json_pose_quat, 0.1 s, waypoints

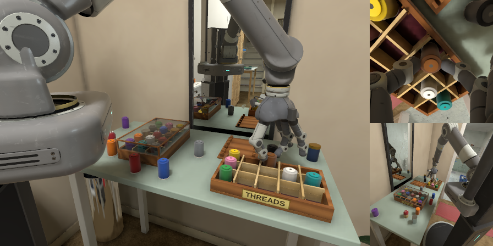R 611 94 85, 3 0 -100, 99 11 3, 31, tips 0 -29 175, 30 103 173, 0 25 178, -30 94 176. Base. Camera 222 -392 375, 23 92 -32, 97 -24 -1
{"arm": {"position": [0.611, 0.094, 0.085], "rotation": [0.013, 0.668, 0.744, 0.009], "gripper": 0.031, "thumb": [0.000, -0.029, 0.175], "index": [0.030, 0.103, 0.173], "middle": [0.000, 0.025, 0.178], "ring": [-0.030, 0.094, 0.176]}, "base": [0.000, 0.000, 0.000]}

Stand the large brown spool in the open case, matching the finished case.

{"arm": {"position": [0.611, 0.095, 0.075], "rotation": [0.014, 0.669, 0.743, 0.016], "gripper": 0.017, "thumb": [0.000, -0.030, 0.175], "index": [0.030, 0.102, 0.173], "middle": [0.000, 0.026, 0.178], "ring": [-0.030, 0.095, 0.177]}}
